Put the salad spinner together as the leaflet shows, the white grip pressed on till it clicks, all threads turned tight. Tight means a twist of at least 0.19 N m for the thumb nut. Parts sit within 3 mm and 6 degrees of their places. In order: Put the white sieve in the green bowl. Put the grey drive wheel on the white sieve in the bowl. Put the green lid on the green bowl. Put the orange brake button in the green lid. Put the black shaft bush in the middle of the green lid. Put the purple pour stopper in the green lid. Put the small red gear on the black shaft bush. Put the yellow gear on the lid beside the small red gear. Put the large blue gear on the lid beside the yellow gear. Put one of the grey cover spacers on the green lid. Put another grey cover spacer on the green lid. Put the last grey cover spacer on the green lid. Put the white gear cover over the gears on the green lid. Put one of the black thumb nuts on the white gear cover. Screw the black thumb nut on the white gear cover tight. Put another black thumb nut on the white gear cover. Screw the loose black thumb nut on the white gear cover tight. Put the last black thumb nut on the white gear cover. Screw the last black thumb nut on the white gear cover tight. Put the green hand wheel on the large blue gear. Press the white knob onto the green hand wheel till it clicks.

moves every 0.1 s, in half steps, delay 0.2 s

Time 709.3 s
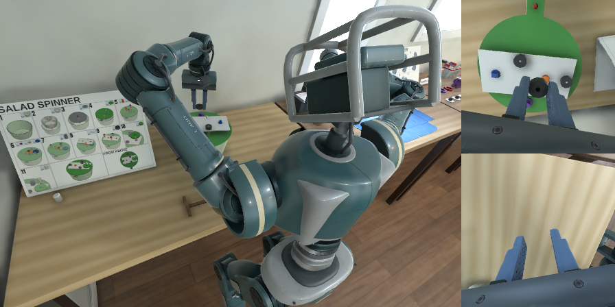C543 R591626456500600500576500435034e662589437 L482617435500600500401500489024e460557363

L505518519500428500500e507510521
L507516519500428502500e505510521
L507516519500428502500
L505516521502428501500e509508520
L505518521502428500500e507512519
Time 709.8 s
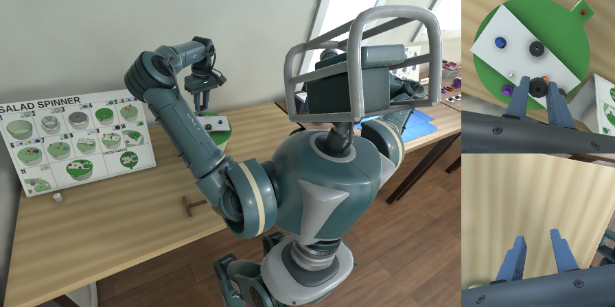C543 R591626456500600500576500435034e662589437 L484621440500600500428500431024e462559368

L505518519500428500500e509510520
L505516519500428500500e507512521
L505516519500428500500e507512519
L505516519502428500500e511508518
L505516519502426501500e509510518
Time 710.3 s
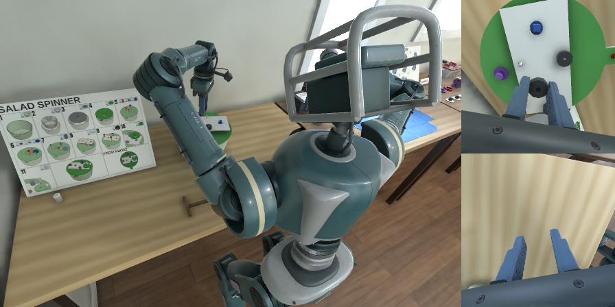C543 R591626456500600500576500435034e662589437 L485626446500600500484500401024e465561373

L505518519500428502500e509514520
L505516519500428500500
L507516519500434500500
L504514516502442500500
L503510512502456500500
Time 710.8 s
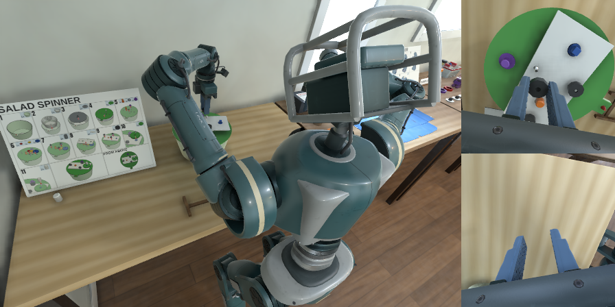C543 R591626456500600500576500435034e662589437 L486630451500600500548500412024e467564378

L502506508500470500500
L503502503500484500500
hold
hold
hold
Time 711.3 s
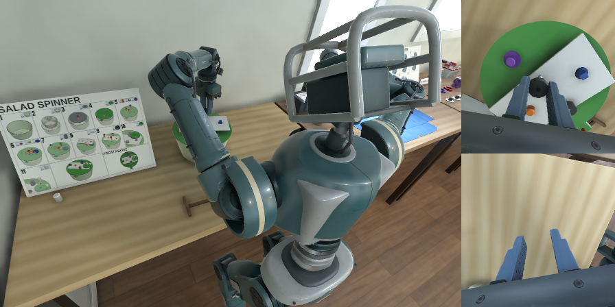C543 R591626456500600500576500435034e662589437 L487632453500600500572500430024e470564381

L501510498
L505520495
L505518495
L502506500
hold
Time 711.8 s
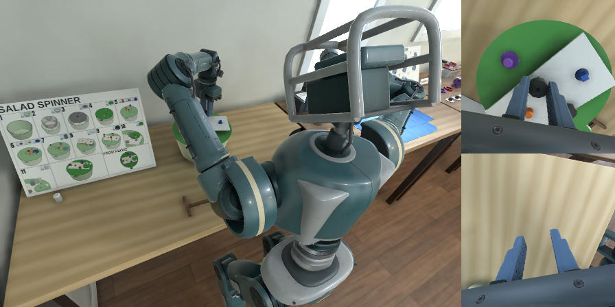C543 R591626456500600500576500435034e662589437 L488634452500600500572500430024e470564381

hold
L502500500
L502502500
L500506500
L500510500
L500512500
L500512500
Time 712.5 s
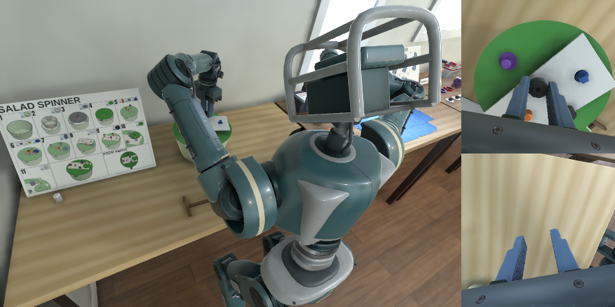C543 R591626456500600500576500435034e662589437 L488635452500600500572500430024e470564381

L500508500
hold
hold
L500504500500548500500
L500504500500594500500
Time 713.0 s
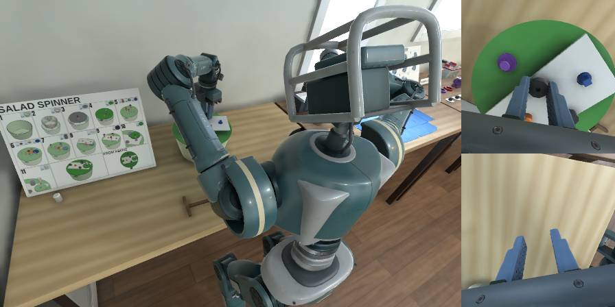C543 R591626456500600500576500435034e662589437 L488637452500600501572500430024e470565381

L500504500498618500500
L500504500498620500500
L500504500498620500500
L500504500498620500500e488518501
L500504500498620500500
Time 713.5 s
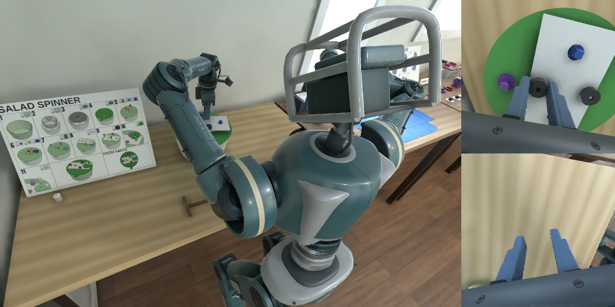C543 R591626456500600500576500435034e662589437 L488637452500600501516501401024e466569381

L500504500498620500500
L500504500498622500500
L500504500498622500500
L500504500498620500500
L500504500498620500500e495514503
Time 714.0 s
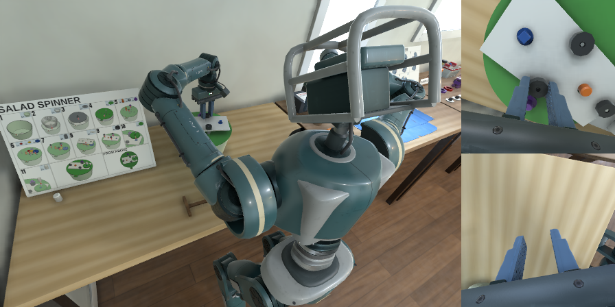C543 R591626456500600500576500435034e662589437 L488637452500600501415501448024e462575381

L500504500499620502500
L500504500499620502500
L500504500499620502500
L500504500498620500500
L500504500498620500500
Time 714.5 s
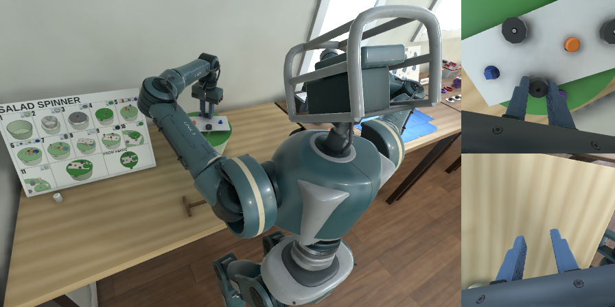C543 R591626456500600500576500435034e662589437 L488637452501600501413500549024e460579382

L500504500498620500500e497512503
L500504500498620500500
L500504500498620500500
L500504500498620500500
L500504500498620500500
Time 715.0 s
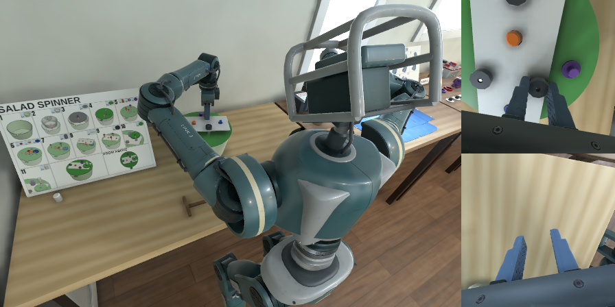C543 R591626456500600500576500435034e662589437 L488637452501600501501499600024e458583383

L502504500498620500500e501510504
L502504500498620500500
L502504500498620500500
L500506500499614502500
L500504500499574502500
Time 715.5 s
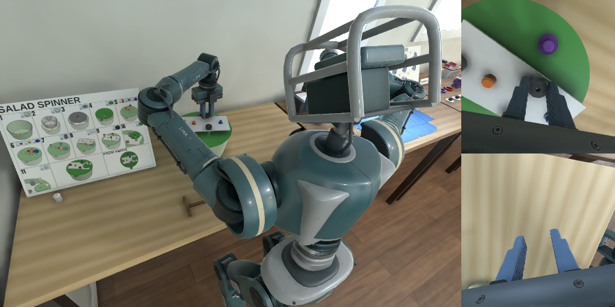C543 R591626456500600500576500435034e662589437 L488637452501600501588499547024e458586383

L500504500498530500500
hold
hold
L500504500499500502510
L500504500499500502507
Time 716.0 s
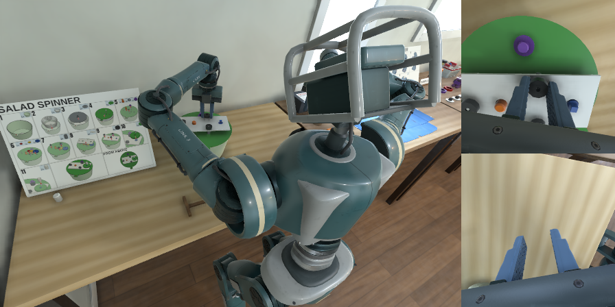C543 R591626456500600500576500435034e662589437 L488637452501600501600499495024e457588383

hold
L500502500500500500500
L500500500500492500500
L500500500500452500500
L500498500502406500500e501486498
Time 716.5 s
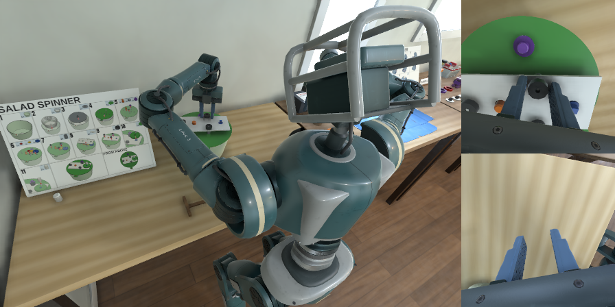C543 R591626456500600500576500435034e662589437 L488638452500600500600500495031e458588384

L500498500502382500500
L500498500502378500500
L500500500500376500500
L500500500500378500500e503486497
L500500500502378500500
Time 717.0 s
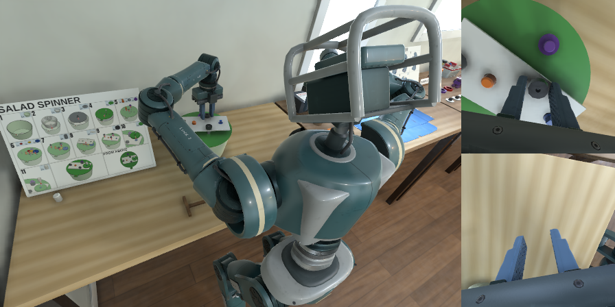C543 R591626456500600500576500435034e662589437 L488637452500600501575499567031e458586383

L500498500502376500500
L500500500500376500500e506482499
L500500502500378500500
L500498500502376501500
L500500500502376500500
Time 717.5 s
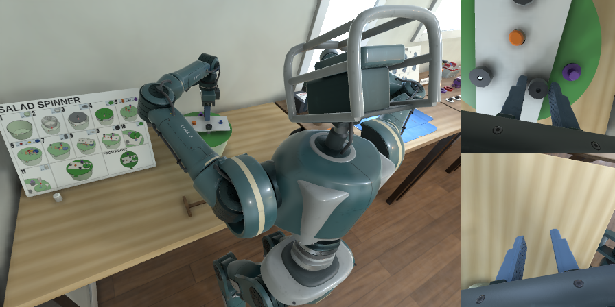C543 R591626456500600500576500435034e662589437 L488637452501600501485499599031e459582383

L498500500500376500500
L500498500500376500500e509480496
L500498500500378500500
L500498500502378500500
L500500500500378500500
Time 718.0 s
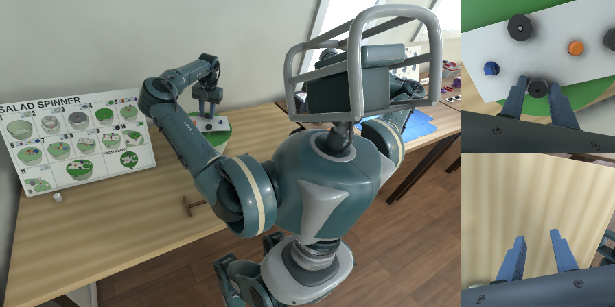C543 R591626456500600500576500435034e662589437 L488637453500600500402500520031e461578382

L500500500500378502500e514476499
L500500500500376502500
L500498500502376500500
L500500498502378500500
L500500500500378500500e518476498
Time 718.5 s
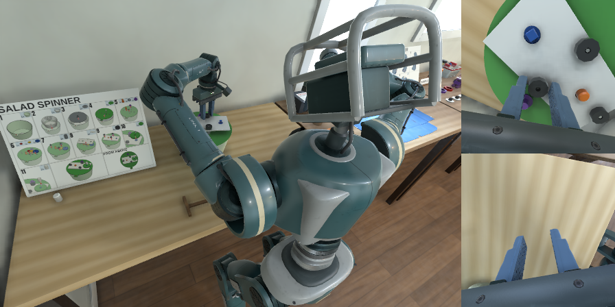C543 R591626456500600500576500435034e662589437 L488637453500600501439500421031e464573382

L500500500500376500500
L498498500502376500500
L500498500500378500500
L500498500500386500469
L500498500500426500500
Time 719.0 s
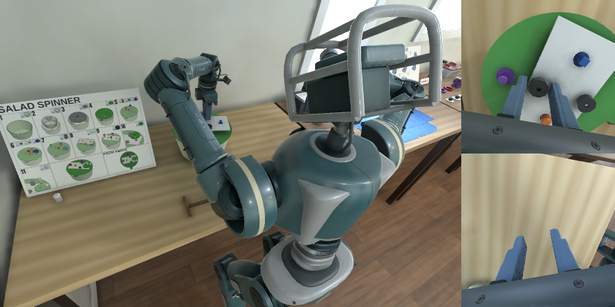C543 R591626456500600500576500435034e662589437 L488637452500600500533500406031e467567381

hold
L500500500500496500500
L500500500500508500500
L500500500500550500500
L500500500500594500500
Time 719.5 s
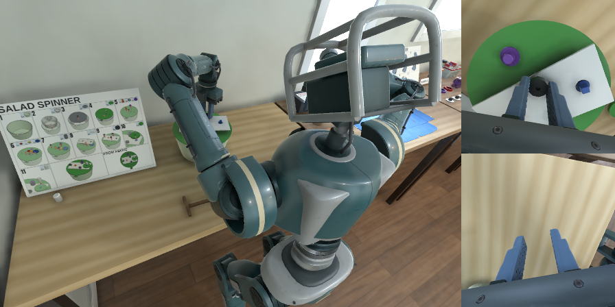C543 R591626456500600500576500435034e662589437 L488637452500600500584500446024e470564381

L500502500500618500500
L500502500498622500500e486518501
L500502500498622500500
L500502500498624500500
L500502498498624500500
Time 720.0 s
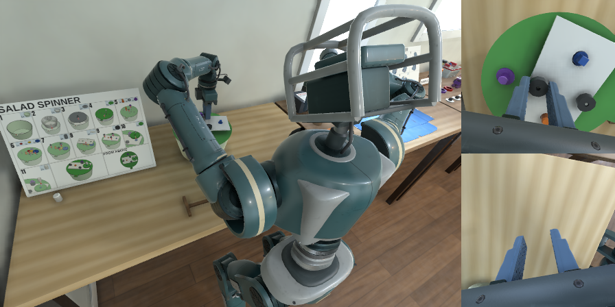C543 R591626456500600500576500435034e662589437 L488637453500600501522501402024e466568381

L501502498498622500500
L501502498498622500500
L500502500498622500500
L500502500498624500500e495516503
L500502498496624501500
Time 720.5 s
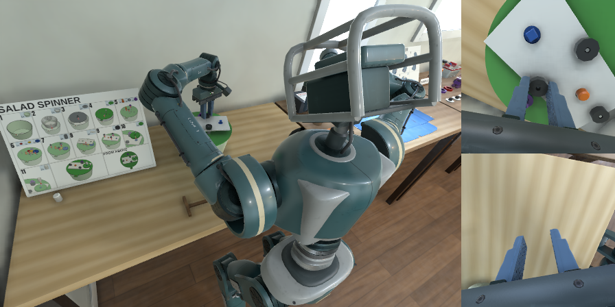C543 R591626456500600500576500435034e662589437 L488637453500600502422501437024e462574381

L500502498496624501500
L500502498498622500500
L500502498498622500500
L500502498498622500500
L500502500498622500500e496512501
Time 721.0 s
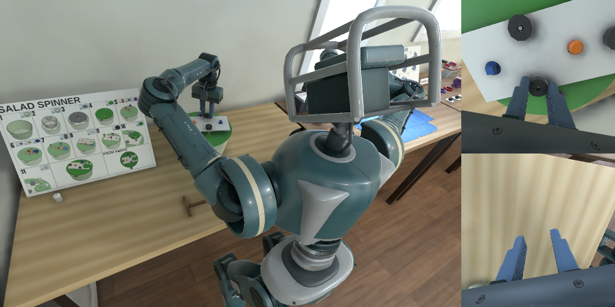C543 R591626456500600500576500435034e662589437 L488637453501600501409500542024e460579382

L500502500500624500500
L500502500500624500500
L500502500498624500500
L500502500498624500500
L500502500498624500500e499510502
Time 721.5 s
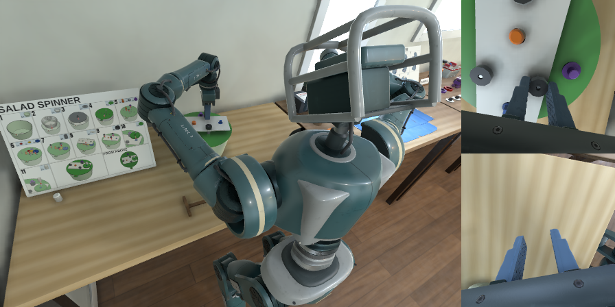C543 R591626456500600500576500435034e662589437 L488637452501600501496499600024e459583383

L500502500498624500500
L500502500498622500500
L500502500498624500500
L500502500498614500500
L500502500498574500500
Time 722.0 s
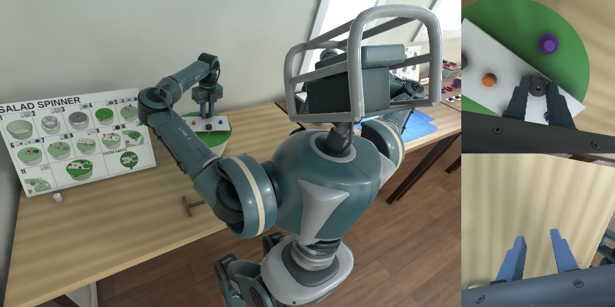C543 R591626456500600500576500435034e662589437 L488637452501600501582499557024e457587383

L500502500498530500500
hold
hold
L500502502500498502510
L500502502500498502507
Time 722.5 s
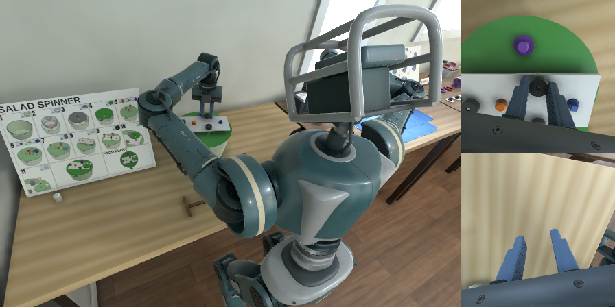C543 R591626456500600500576500435034e662589437 L488637452501600501600499494024e457588383

hold
hold
L500500500500492500500
L500500500500450500500e504488499
L500500500500406500500
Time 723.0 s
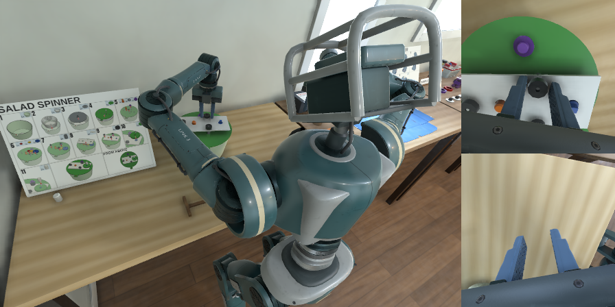C543 R591626456500600500576500435034e662589437 L488637453500600501600500495031e457588384

L500498500500382500500
L500500500502378500500
L500500500502378500500
L500500498500378500500e503484497
L500500500500376500500
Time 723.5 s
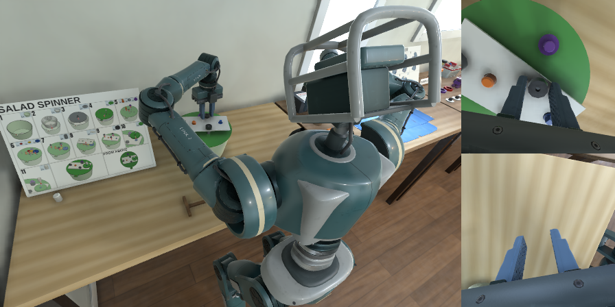C543 R591626456500600500576500435034e662589437 L488637453500600501575499567031e458586383

L502500501502376500500
L500500500502378500500
L500500498500378500500e505482497
L500498500500378500500
L500500500500376500500
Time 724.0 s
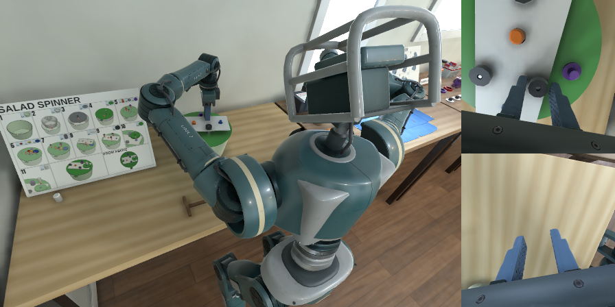C543 R591626456500600500576500435034e662589437 L488637452501600501474499596031e459583383

L498500500502376501500
L500500500502376501500
L500500500500378500500e510478498
L500500500500378500500
L500500500500378500500
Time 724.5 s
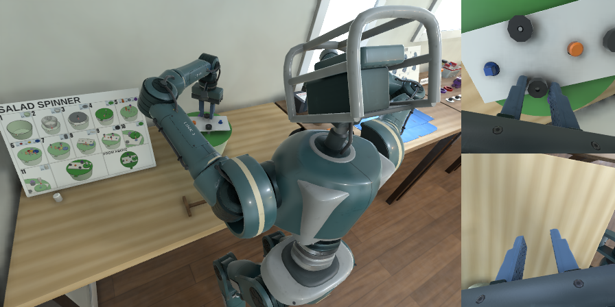C543 R591626456500600500576500435034e662589437 L488637452500600501402500519031e460578382

L500500500502376500500
L500498500502376500500
L500498500500378500500
L500500500500378500500e518476500
L500500500500376500500
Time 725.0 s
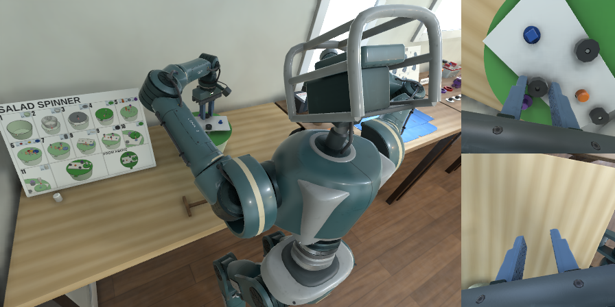C543 R591626456500600500576500435034e662589437 L488637452500600501439501421031e463573382

L500498500500378502500
L498498500500376502500
L500500500502376500500
L500500500502386500469
L500500500500426500500
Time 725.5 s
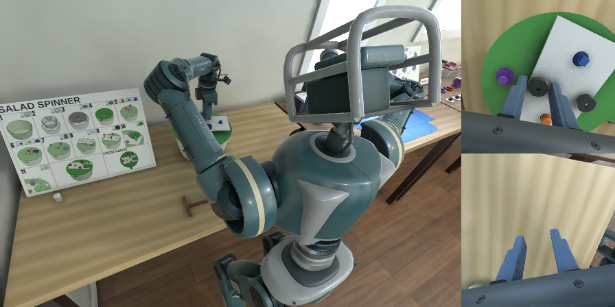C543 R591626456500600500576500435034e662589437 L488637452500600500543500410031e468568381

L500500500
hold
L500500500500508500500
L500500500500550500500
L500500500500594500500
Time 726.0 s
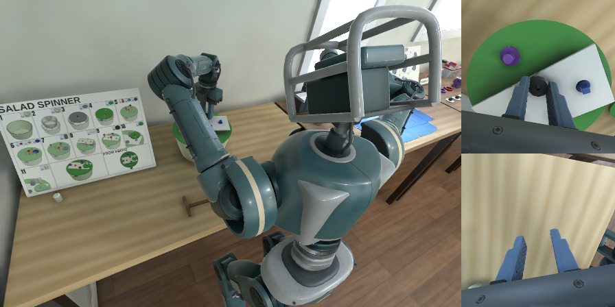C543 R591626456500600500576500435034e662589437 L488637452500600500584500446024e470565381

L500500500500618500500
L500502500498622500500e484520502
L502502500498622500500
L502502500498624500500
L502502500498624499500
